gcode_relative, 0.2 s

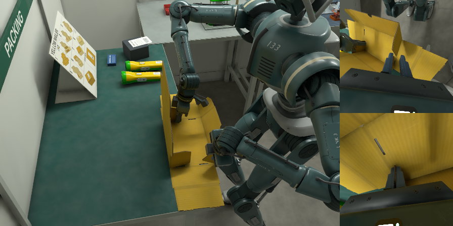R 399 -82 817, 22 -5 -98, 23 97 0, 2. L 335 216 923, 0 -50 -86, 3 86 -50, 19. Base. Camera 603 864 1737, -13 -73 -67, -98 18 -1

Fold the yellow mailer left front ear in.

T1 G91 G1 X0.0 Y0.0 Z0.0 A0.0 B0.0 C0.0 S0.0
T2 G91 G1 X-1.0 Y-5.2 Z2.9 A7.4 B-0.6 C-0.4 S31.8
